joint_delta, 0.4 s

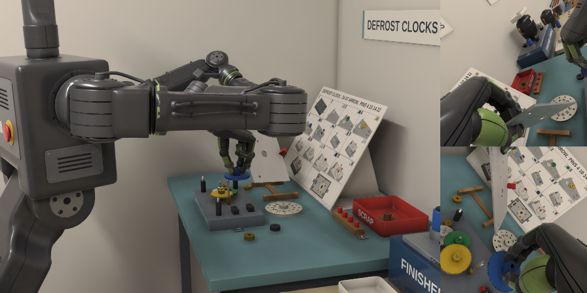R joints 86 27 -92 119 -136 90 -86, 457 -33 134, 6 1 -100, 100 0 6, 8, tips 15 36 124, 24 59 126, 6 58 125, -10 43 56, -22 42 51. L joints 72 20 -38 50 97 -83 -61, 621 100 209, 4 -33 -94, -15 93 -34, 0, tips 14 -37 123, 23 -52 124, 5 -51 121, -11 -43 56, -22 -42 51. Torso joints 439. Base. Camera -305 -1091 514, 54 80 -24, 82 -57 -3

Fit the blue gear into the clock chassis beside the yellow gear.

R489435502468486526520492t501519493i498489496m500492496r499501500l500500501 L500500501501501500501500t501483494i499506498m500509494r500500500l501501500 B500500500
